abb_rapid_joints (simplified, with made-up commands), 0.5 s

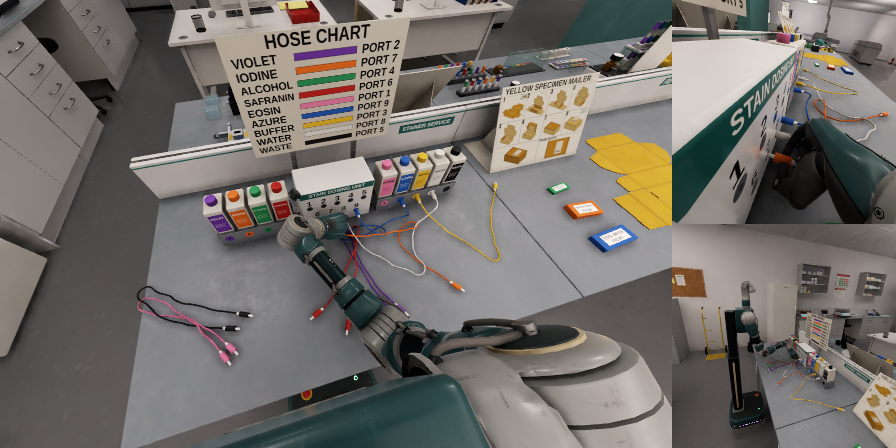R joints 15 -2 -27 82 -46 -94 123, 557 -129 848, 48 -12 -87, -4 -99 11, 2, tips 18 34 106, 18 57 107, 6 46 62, -10 43 55, -22 42 50. Torso joints 803. Base. Head -15 56. Camera 122 -20 1513, 54 -14 -83, -26 -97 0
MoveAbsJ [15.4,-1.7,-27.0,82.4,-46.0,-94.1,122.7], v10, fine, tool0;
g_MoveTo 2.3;
Set_thumb [17.7,34.2,105.9];
Set_index [18.4,57.3,107.5];
Set_middle [6.2,45.6,62.4];
Set_ring [-10.3,43.2,55.4];
Set_little [-21.9,41.8,50.4];
Set_torso [803.5];
Set_base [0.0,0.0,0.0];
Set_head [-15.0,56.1];

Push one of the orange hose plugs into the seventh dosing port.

MoveAbsJ [16.4,-2.1,-26.7,81.1,-45.8,-93.7,122.7], v20, fine, tool0;
g_MoveTo 0.0;
Set_thumb [20.0,44.3,100.7];
Set_index [20.4,47.5,101.5];
Set_middle [6.2,45.7,62.5];
Set_ring [-10.4,43.5,55.0];
Set_little [-21.3,41.3,50.9];
Set_base [0.0,-0.1,0.0];
